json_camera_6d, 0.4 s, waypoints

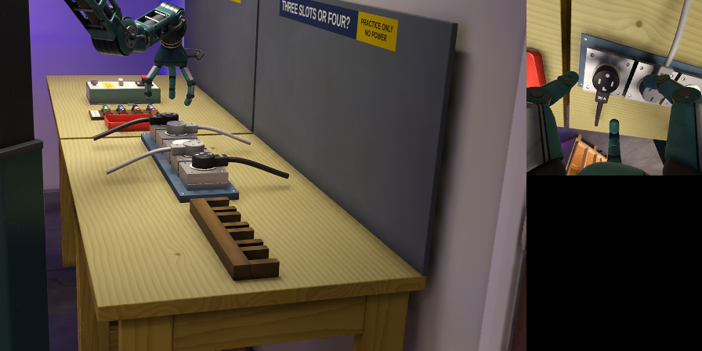R -263 -219 2131, -5 97 25, 4 26 -97, 104, tips 0 -67 153, 49 28 152, -50 29 152. Base. Camera 568, 5 -96 -29
{"arm": {"position": [-0.263, -0.219, 2.131], "rotation": [0.998, 0.042, 0.055, 0.042, 0.257, -0.965], "gripper": 0.104, "thumb": [0.000, -0.067, 0.153], "index": [0.049, 0.028, 0.152], "middle": [-0.050, 0.029, 0.152]}, "base": [0.000, 0.000, 0.000]}

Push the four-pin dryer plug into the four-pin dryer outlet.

{"arm": {"position": [-0.261, -0.264, 2.117], "rotation": [0.998, 0.043, 0.055, 0.042, 0.254, -0.966], "gripper": 0.100, "thumb": [0.000, -0.060, 0.153], "index": [0.049, 0.029, 0.152], "middle": [-0.050, 0.029, 0.152]}, "base": [0.000, 0.000, 0.000]}
